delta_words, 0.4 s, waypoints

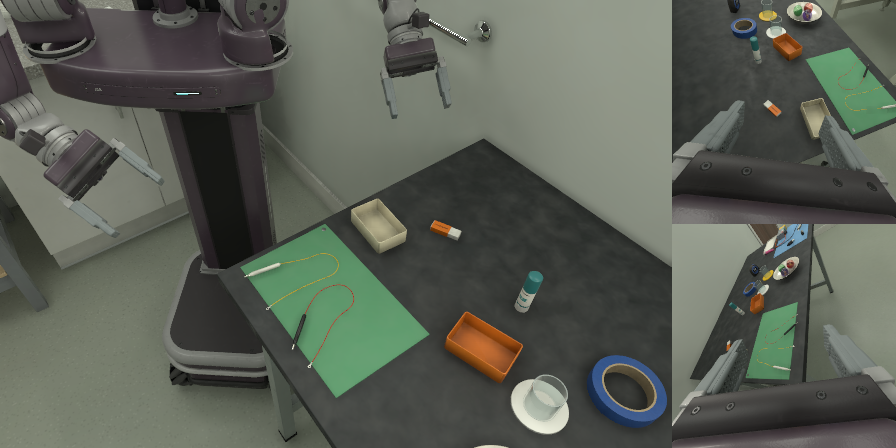R -312 558 560, 80 42 -44, -59 38 -71, 94. L 165 576 848, 19 61 -77, -98 14 -14, 94. Camera 806, 0 73 68, 100 0 0

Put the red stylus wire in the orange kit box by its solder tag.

R right 0 L left 36 down 21 near 73 tipaway 3 cw 7 tipleft 8 close 12
